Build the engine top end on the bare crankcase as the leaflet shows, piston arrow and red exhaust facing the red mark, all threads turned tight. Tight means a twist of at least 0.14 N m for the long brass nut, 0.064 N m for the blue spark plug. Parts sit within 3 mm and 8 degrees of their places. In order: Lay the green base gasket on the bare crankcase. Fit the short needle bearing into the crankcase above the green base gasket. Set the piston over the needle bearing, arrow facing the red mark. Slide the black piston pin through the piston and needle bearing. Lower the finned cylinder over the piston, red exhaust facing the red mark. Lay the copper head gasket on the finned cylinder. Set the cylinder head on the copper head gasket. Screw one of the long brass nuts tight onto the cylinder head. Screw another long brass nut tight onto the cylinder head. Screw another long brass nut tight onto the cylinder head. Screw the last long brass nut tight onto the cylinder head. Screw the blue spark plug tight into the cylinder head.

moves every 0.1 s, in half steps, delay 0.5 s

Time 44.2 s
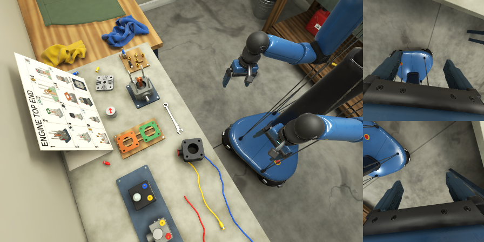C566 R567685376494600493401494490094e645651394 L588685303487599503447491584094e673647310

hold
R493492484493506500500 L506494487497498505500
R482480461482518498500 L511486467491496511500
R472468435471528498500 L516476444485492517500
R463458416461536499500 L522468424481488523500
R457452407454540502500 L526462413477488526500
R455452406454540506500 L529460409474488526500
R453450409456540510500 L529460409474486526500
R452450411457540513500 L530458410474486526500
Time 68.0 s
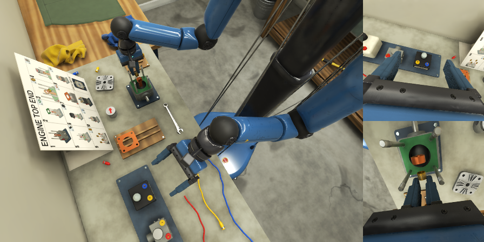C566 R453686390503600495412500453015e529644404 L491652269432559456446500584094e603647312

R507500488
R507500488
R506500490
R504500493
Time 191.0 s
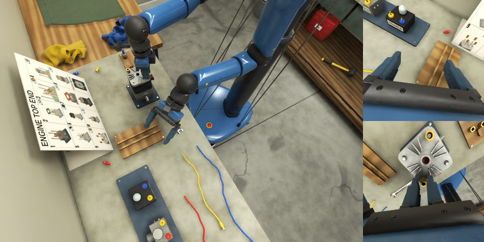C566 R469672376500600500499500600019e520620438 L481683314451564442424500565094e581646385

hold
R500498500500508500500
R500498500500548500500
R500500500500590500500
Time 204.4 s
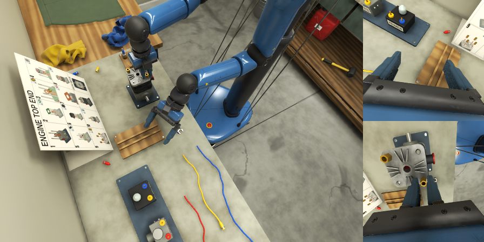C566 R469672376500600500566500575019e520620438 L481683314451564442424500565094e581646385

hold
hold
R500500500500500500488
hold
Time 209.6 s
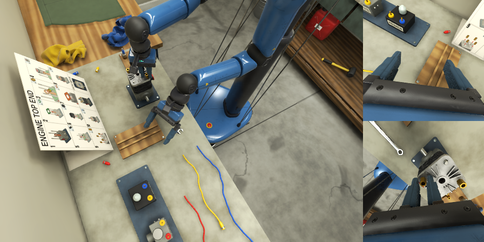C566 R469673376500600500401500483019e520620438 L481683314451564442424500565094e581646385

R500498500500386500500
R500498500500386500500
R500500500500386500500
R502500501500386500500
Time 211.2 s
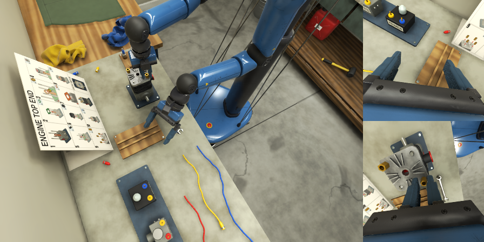C566 R469673376500600500587500550019e520620438 L481683314451564442424500565094e581646385

R500500500500478500500
hold
hold
hold
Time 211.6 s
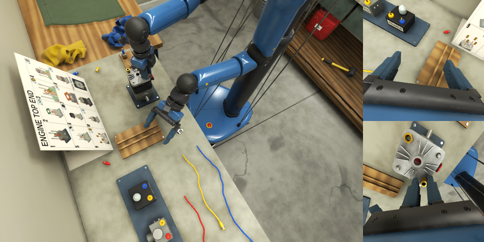C566 R469673377500600500509500600019e520620438 L481683314451564442424500565094e581646385

hold
hold
hold
hold
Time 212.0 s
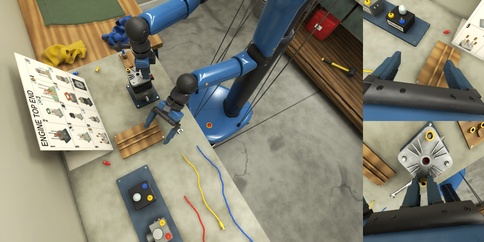C566 R469673376500600500499500600019e520620438 L481683314451564442424500565094e581646385

R500500500500500500488
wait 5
R500500500500524500500
R500500500500568500500
R500500500500598500500
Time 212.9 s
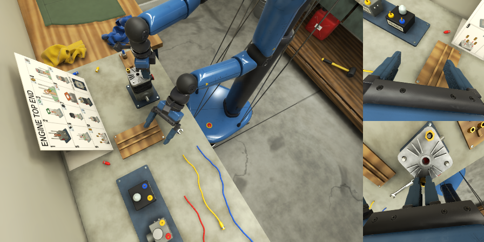C566 R469673377500600500499500600012e520620438 L481683314451564442424500565094e581646385

R500500500500608500500
R500500500500608500500
R500500500500608500500
R500500500500608500500
R500500500500610500500
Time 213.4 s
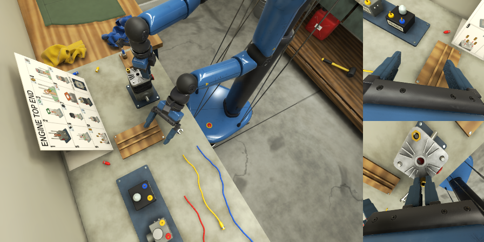C566 R469673377500600500542500591012e520620438 L481683314451564442424500565094e581646385

R500500500500610500500
R500500500500608500500
R500500500500608500500
R500500500500608500500
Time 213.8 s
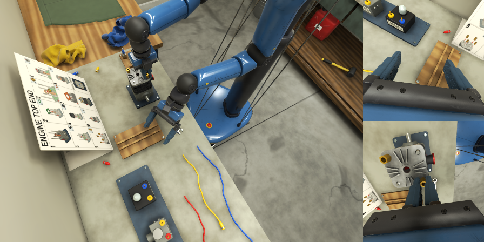C566 R470673377500600500598500520012e520620438 L481683314451564442424500565094e581646385

R498500499500608500500
R498500499501608498500
R497500501501608498500
R497500501500608500500
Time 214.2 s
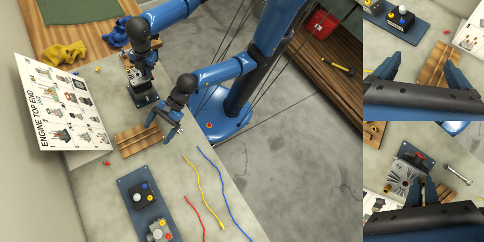C566 R470673377500600500586500450012e520621438 L481683314451564442424500565094e581646385

R497500501500610500500
R499500502500610500500
R499500502502610501500
R499500502502610501500
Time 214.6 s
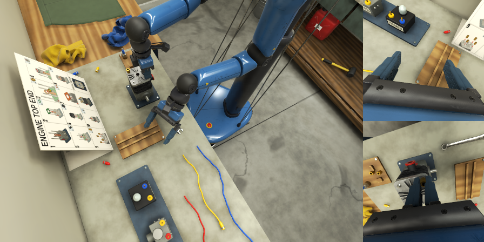C566 R470673377500600500512500401012e520620438 L481683314451564442424500565094e581646385

R500500500500586500500
R501500498500542500500
R501500498500512500500
hold
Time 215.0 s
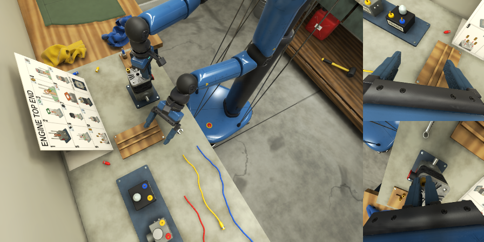C566 R469673377500600500443500418014e520620438 L481683314451564442424500565094e581646385

hold
R500500500500500500510
R500500500500500500506
hold
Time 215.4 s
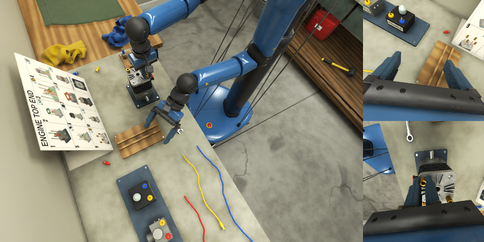C566 R469673377500600500416500446013e520620438 L481683314451564442424500565094e581646385

hold
hold
hold
hold
hold
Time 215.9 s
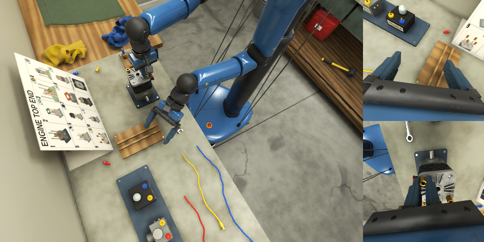C566 R469673377500600500416500446023e520620438 L481683314451564442424500565094e581646385

R495486511
R489474526
R477480552500502500500
R467494576500504500500
R461504589500506500500
R458510589500506500500
